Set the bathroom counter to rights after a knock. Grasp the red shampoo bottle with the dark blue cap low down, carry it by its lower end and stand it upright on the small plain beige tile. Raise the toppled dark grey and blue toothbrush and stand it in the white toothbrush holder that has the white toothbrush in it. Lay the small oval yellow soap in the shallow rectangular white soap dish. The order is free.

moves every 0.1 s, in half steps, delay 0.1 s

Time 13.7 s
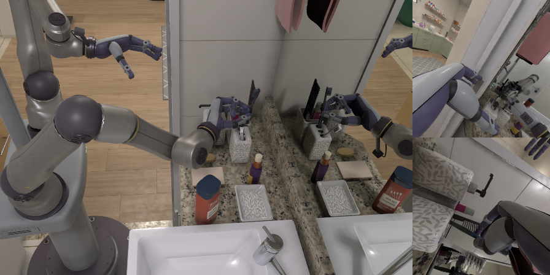C545 R539677448592514537466479592007t516534637i523557638m505558637r489527571 L463654477580536452444514418106t517512636i528385637m505384638r482384634

R493542503
R491544504
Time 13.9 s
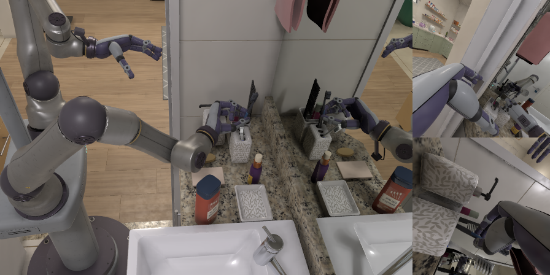C545 R538681448592514537466479592007t516534637i523557638m505558637r489527571 L463654477580536452444514418106t517512636i528385637m505384638r482384634

R491544504
R493534503
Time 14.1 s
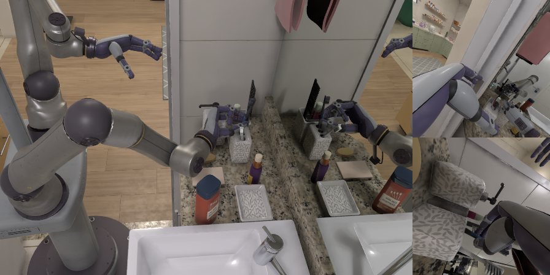C545 R537686449592514537466479592007t516534637i523557638m505558637r489527571 L463654477580536452444514418106t517512636i528385637m505384638r482384634

R496524501
hold
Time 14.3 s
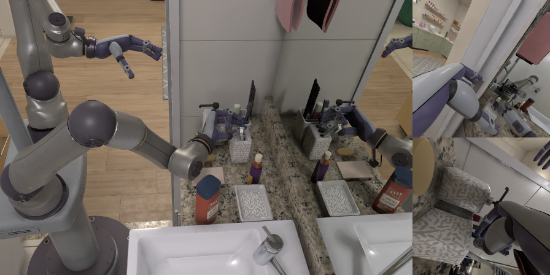C545 R536690449592514537466479592007t516534637i523557638m505558637r489527571 L463654477580536452444514418106t517512636i528385637m506384638r482384634

R500504500498500501500
hold
